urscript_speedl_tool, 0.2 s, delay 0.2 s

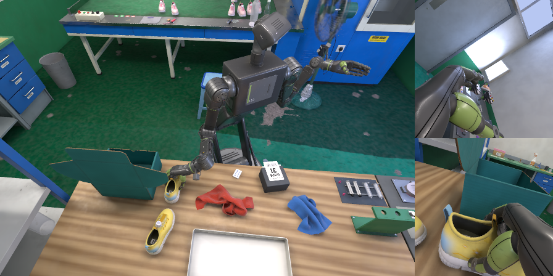R -180 988 501, -35 87 -34, -93 -27 26, 60, tips 16 8 125, 21 82 125, 4 84 125, -13 87 121, -27 87 109. L 782 636 972, 21 -15 -97, -97 4 -22, 96, tips 15 12 123, 21 -106 124, 4 -106 125, -13 -107 122, -28 -104 102. Base. Camera 1045, 0 77 63, 100 0 0

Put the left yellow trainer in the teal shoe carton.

speedl(in_tool([0.046, 0.009, -0.079, 0.03, -0.05, -0.46]), a=5) # right
rq_move(135) # right
set_thumb([0.000, 0.000, 0.000]) # right
set_index([0.000, 0.000, 0.000]) # right
set_middle([0.000, 0.000, 0.000]) # right
set_ring([0.000, 0.000, 0.000]) # right
set_little([-0.004, -0.005, 0.000]) # right
speedl(in_tool([0.000, 0.000, 0.000, 0.00, 0.00, 0.00]), a=5) # left
rq_move(0) # left
set_thumb([0.000, 0.000, 0.000]) # left
set_index([0.000, 0.000, 0.000]) # left
set_middle([0.000, 0.000, 0.000]) # left
set_ring([0.000, 0.000, 0.000]) # left
set_little([0.000, 0.000, 0.000]) # left
set_base([0.000, 0.000, 0.00])
